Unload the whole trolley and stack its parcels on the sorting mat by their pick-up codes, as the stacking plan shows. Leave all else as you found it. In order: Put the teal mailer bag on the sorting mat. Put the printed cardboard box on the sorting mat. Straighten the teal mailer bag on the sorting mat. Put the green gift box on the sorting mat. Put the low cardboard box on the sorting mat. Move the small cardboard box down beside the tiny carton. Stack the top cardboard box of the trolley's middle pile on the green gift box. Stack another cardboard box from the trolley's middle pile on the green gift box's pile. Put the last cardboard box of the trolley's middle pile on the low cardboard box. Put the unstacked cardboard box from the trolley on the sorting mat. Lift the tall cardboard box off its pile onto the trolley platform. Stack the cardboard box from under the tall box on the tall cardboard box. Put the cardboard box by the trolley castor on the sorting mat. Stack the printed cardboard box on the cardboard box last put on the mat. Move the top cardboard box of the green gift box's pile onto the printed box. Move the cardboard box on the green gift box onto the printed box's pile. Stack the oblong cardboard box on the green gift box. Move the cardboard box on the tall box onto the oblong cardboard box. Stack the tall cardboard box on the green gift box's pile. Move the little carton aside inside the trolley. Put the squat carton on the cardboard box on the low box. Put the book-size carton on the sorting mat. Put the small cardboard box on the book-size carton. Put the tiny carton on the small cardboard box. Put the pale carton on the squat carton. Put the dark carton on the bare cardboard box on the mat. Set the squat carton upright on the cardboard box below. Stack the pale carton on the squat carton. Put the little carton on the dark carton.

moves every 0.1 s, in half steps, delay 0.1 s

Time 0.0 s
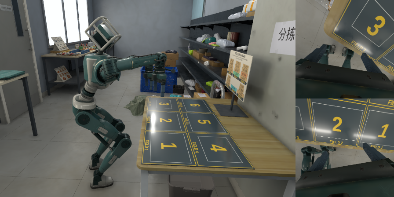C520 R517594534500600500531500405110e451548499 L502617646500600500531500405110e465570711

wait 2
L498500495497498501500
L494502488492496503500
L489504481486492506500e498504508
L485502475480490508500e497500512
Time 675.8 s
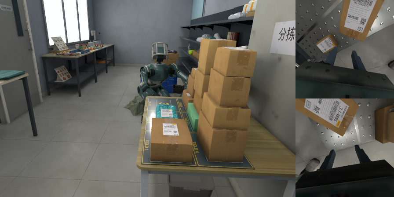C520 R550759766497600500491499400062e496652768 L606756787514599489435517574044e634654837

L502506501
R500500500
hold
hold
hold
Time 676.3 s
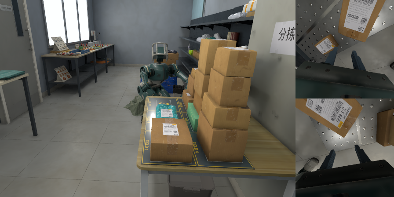C520 R551759766497600500493500400062e497653768 L606758787514598489435517574044e634655837

R504514497 L500512496
R507530495 L501530494
R510552494 L502552492
R511568490 L503568490
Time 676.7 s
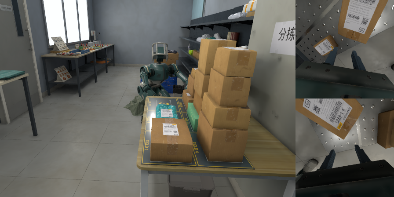C520 R552764765497600500493500400062e498655769 L606762786513598489435517574044e632657837

R511576492 L500576491
R508574493e536554540 L501574494499500497500
R504560495 L500558496
R505538498 L499538497
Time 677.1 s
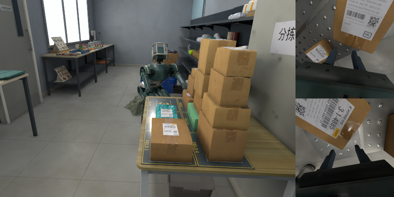C520 R553781764496600500493500400062e507670778 L606780784514598489435517574044e619672838

R515518501 L490518493
R527506504 L478506490
R531500504 L476500486
R529500505 L475500488
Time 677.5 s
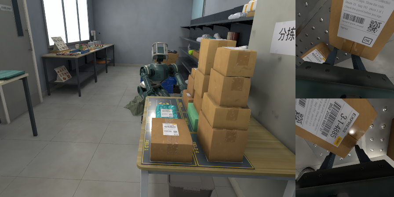C520 R558783764496600500492500400063e512673782 L603782782515598489436518575044e613675838

R526500506 L477500489
R532500513 L473500487
L473500487
R528500520
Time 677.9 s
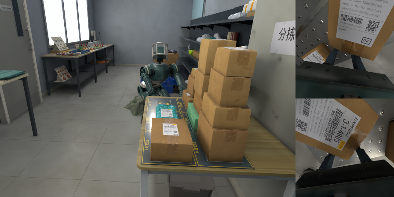C520 R559784763494600499490498401065e514674784 L603782781516598490435518574044e611675838

R527500522504492495507
R527500522504492495500
hold
L470500488
hold
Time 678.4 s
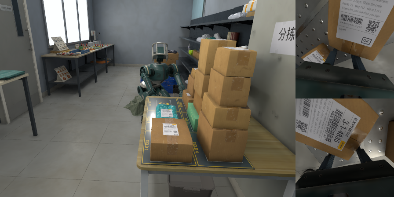C520 R559784763495600499489498401065e515674784 L603782781517598490435518574044e611675838

hold
R525496521504492495504 L469496490
R525492521 L470492488
R525486521 L472486489
R528482520503492495504 L473480487e503482488
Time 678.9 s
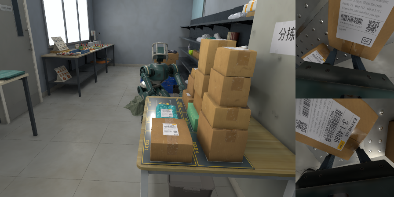C520 R559783763494600499490499401063e514673783 L603782782516598490435518574044e612675837

R526482519 L471482486e502482487
R526486519 L470484488
L470488488497502505500
hold
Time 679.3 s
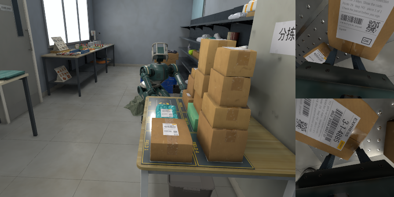C520 R559781763495600500491499400063e513672781 L603779782517598490435518574044e614672836

R526494519
hold
hold
R526482519 L471480486
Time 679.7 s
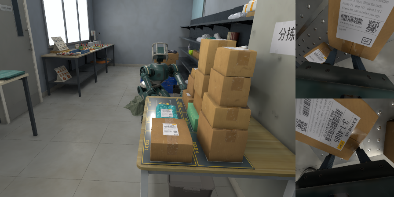C520 R559781763495600500490499400063e512671781 L603779782516598490435518574044e614672836

R526466519 L471464486
R525446517e492458470 L472444484
R523430516502492496500e491444464 L470430483497500505500
R523416513e485436462 L472414480
